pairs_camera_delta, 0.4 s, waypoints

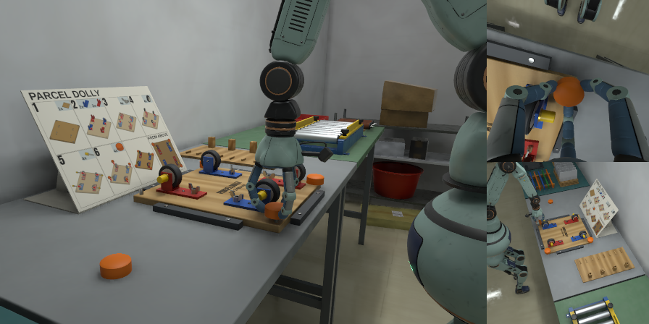R 68 92 737, -2 97 24, -65 17 -74, 39, tips 0 -26 145, 25 15 146, -24 15 146. Base. Camera 1114, 2 -97 -24

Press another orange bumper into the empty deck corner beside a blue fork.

position x=+0 y=+9 z=+2 grip=-15 thumb thumb_x=+0 thumb_y=+35 thumb_z=-22 index index_x=-44 index_y=-26 index_z=-36 middle middle_x=+43 middle_y=-27 middle_z=-36 | base forward=+0 left=+0 turn_left=+0.0
